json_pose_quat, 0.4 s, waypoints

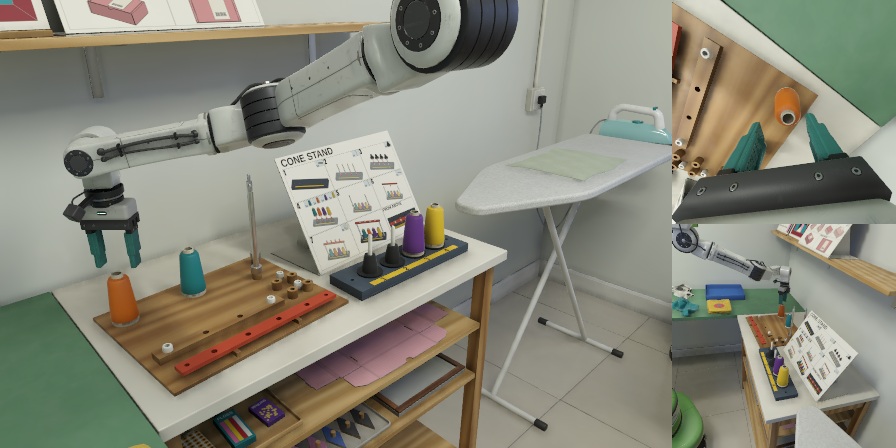R 976 -29 945, 0 0 -100, 93 37 0, 59. Base. Camera 176 641 1396, 40 -84 -38, -91 -42 -2
{"arm": {"position": [0.976, -0.029, 0.945], "rotation": [0.002, -0.562, -0.827, 0.001], "gripper": 0.059}, "base": [0.000, 0.000, 0.000]}

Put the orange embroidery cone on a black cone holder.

{"arm": {"position": [0.983, -0.024, 0.944], "rotation": [0.000, -0.562, -0.827, 0.000]}}
